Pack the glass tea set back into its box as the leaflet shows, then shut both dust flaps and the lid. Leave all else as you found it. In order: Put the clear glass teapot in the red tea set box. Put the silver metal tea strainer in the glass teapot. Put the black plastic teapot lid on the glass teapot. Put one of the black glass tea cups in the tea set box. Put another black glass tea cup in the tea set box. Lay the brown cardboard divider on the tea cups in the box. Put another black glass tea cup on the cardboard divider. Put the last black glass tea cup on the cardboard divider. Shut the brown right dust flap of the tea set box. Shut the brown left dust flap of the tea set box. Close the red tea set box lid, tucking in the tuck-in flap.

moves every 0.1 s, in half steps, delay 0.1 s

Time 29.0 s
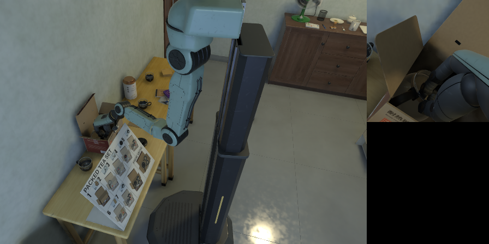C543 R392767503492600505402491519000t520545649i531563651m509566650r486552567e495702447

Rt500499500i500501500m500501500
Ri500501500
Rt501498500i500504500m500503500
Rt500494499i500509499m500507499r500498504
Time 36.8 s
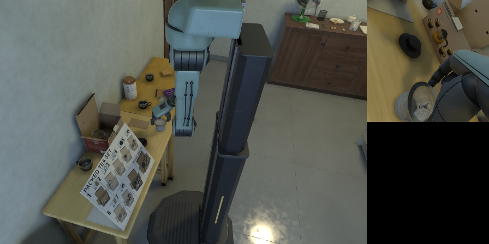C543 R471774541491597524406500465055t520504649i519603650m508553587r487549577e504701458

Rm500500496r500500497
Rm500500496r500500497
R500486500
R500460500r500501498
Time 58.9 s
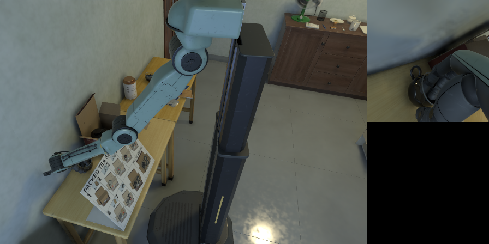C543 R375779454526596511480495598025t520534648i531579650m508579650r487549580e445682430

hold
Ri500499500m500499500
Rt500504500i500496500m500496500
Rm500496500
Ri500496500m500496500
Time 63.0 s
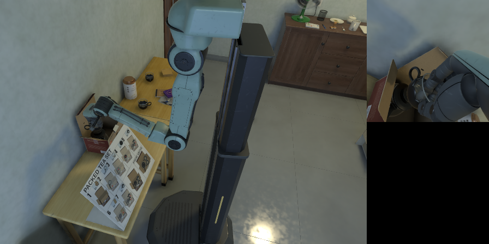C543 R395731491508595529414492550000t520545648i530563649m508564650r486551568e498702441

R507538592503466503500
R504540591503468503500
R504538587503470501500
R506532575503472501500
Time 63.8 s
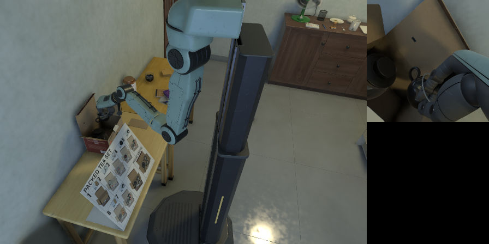C543 R397745524494595531401490510000t520545648i530563649m508564650r486551568e494701449

hold
hold
R488524509502498506500
R477546518504498509500
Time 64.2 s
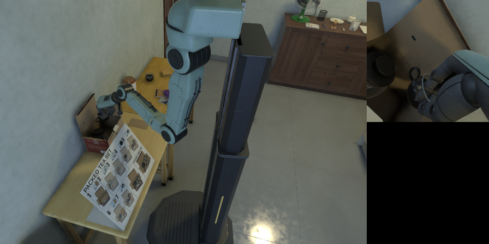C543 R397745525494595532401490510000t520545648i530563649m508564650r486551568e494701450

R476556520503498507500t502523491m498487493
R479556517
R487552510
R494548502
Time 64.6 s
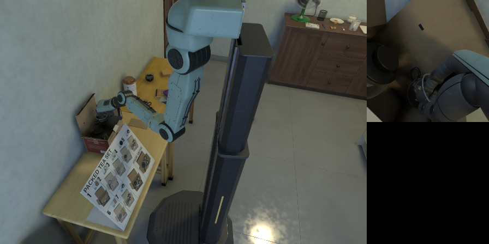C543 R392756529489594533401485508000t519545648i530564649m507564650r486551568e491701453

R500548500
R500548500
R500546500
R500544500
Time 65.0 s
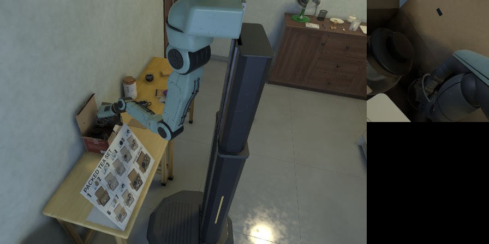C543 R391767529489594533401485508000t519545648i530564650m506564649r486551568e489700454

R501536497
R501526497
R500522500
R500522500
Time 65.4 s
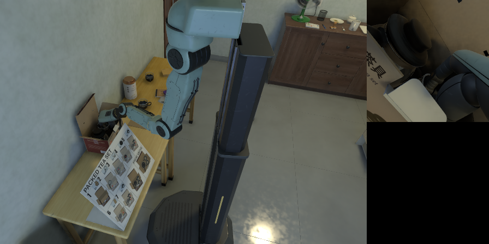C543 R391776529489594533401485508000t519545648i530564650m506564649r486551568e488700456

hold
R500502500
hold
hold
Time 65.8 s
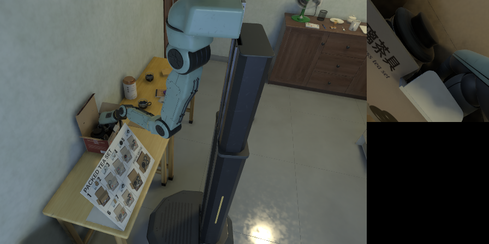C543 R391778529488594533401485508000t519544648i530563649m506564649r486551568e487699456

R500502500t501512496i499495498m501494497
Rt499500500i500499500m500499500
Rt500499500i500501500m500501500
hold
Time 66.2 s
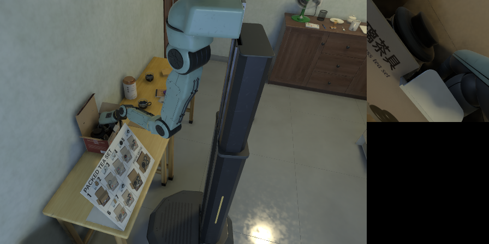C543 R391779529488594533401485508002t519543648i530564650m507565650r486551568e487699456

Rt500500499i500501500m499501500
Rt500499500i500502500m499501500
Rt500496500i500506500m499505500r500500501
Rt500494501i500510500m501509500r500498505
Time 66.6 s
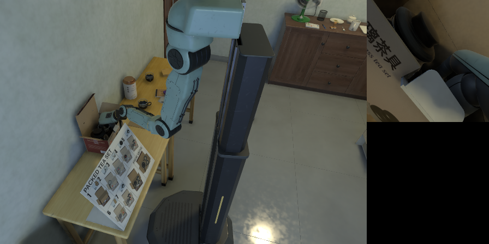C543 R391779529488594533401485508006t519542648i530566650m506566650r486551568e487699456

Rt501496501i501509500m502507500r500499506
Rt501499501i501503500r500499506
Rt500501500m501500500r500499506
Rt500502500r500498505
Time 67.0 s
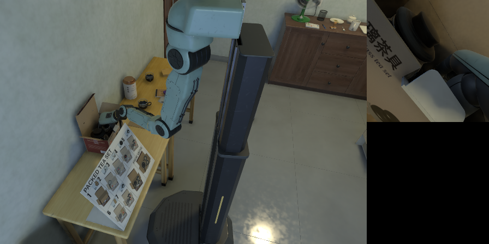C543 R391779529488594533401485508018t520537649i530575650m507574650r487550575e487699456

Rr500499504
hold
hold
R500472500
R500442500
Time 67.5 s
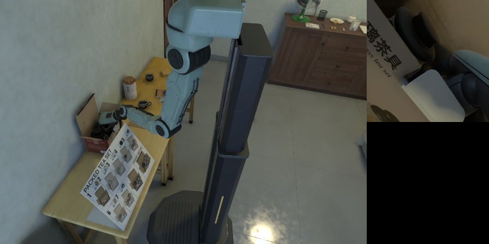C543 R391779529488594533401485508016t519539649i531574650m508574650r487548579e487699456

R500426500
R501422497
R505420496
R512420491
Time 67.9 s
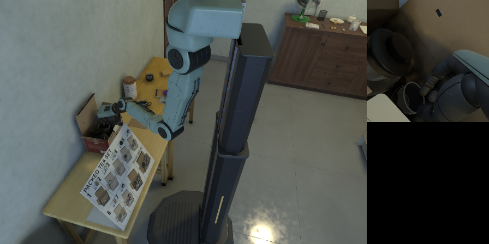C543 R391763529488593534401485508016t519539649i531574650m508574650r487549580e490700453

R527414481
R539408469
R547404466
R546402469
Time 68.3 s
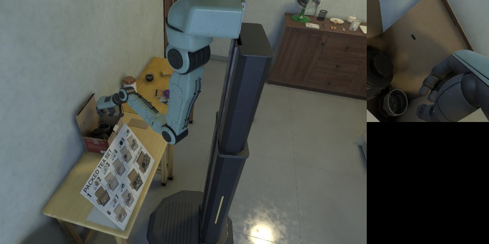C543 R397744525488593534402484508016t519539649i531574650m508574650r487549580e496702448

R544400470
R542404470
R539412474
R534424478
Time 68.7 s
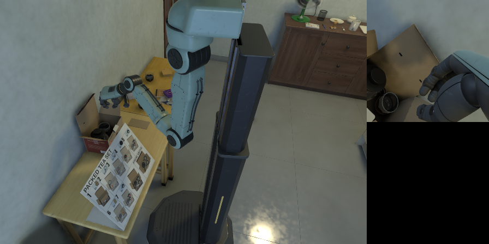C543 R407722518488593534402484508016t519539649i531574650m508574650r487549580e501702443

R526442483
R517462489
R507480495
hold
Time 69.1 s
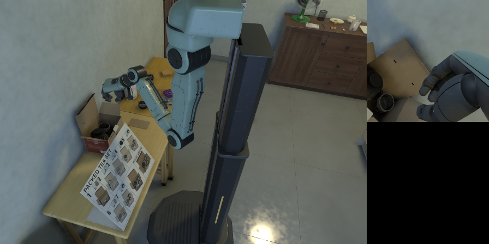C543 R413708514488593534402484508016t519539649i531574650m508574650r487549580e501702443

hold
hold
hold
B499500503
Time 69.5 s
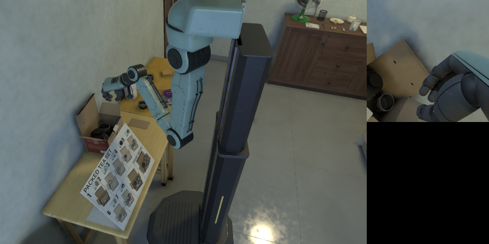C543 R413707514488594533401485508016t519539649i531574650m508574650r487549580e500702444

B498500507
R502500499 B496500512
B494500518
B492500523
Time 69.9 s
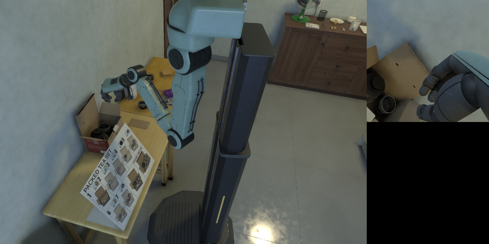C543 R412708511488594533401485505016t519539649i531574650m508574650r487549580e501702443

B491500527
R499500498 B490500532
B488500536
B486499540
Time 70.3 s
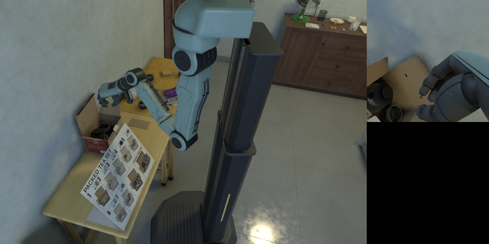C543 R411708500485594532401485496016t519539649i531574650m508574650r487549580e505702441

B485499545
B484499548
B483499551
B482499554
